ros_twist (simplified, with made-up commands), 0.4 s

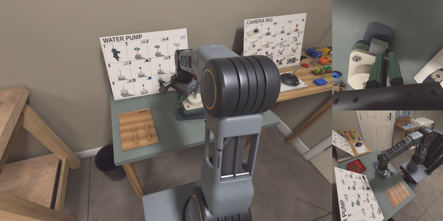R 496 -47 96, 0 0 -100, 85 53 0, 9. Base. Head -14 49. Camera 16 147 590, 64 -16 -75, -25 -97 0

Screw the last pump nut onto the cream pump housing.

twist: {linear: {x: 0.011, y: 0.003, z: 0.000}, angular: {x: 0.00, y: 0.00, z: -0.80}}
gripper: {position: 0.000}
cmd_vel: {linear: {x: 0.000, y: 0.000}, angular: {z: 0.000}}
head: {pan: 0.00, tilt: 0.00}
